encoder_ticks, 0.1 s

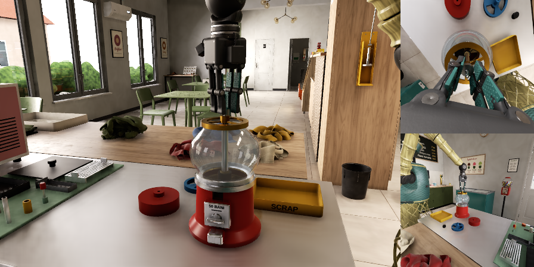R joints 147 13 21 107 -30 -49 105, 711 -136 317, 0 -1 -100, -96 -30 0, 23. Torso joints 683. Base. Camera 903 513 415, -20 -95 -24, -98 21 -2
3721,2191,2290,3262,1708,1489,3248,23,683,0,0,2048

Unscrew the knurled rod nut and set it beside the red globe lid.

3694,2253,2352,3261,1617,1450,3007,12,683,0,0,2048
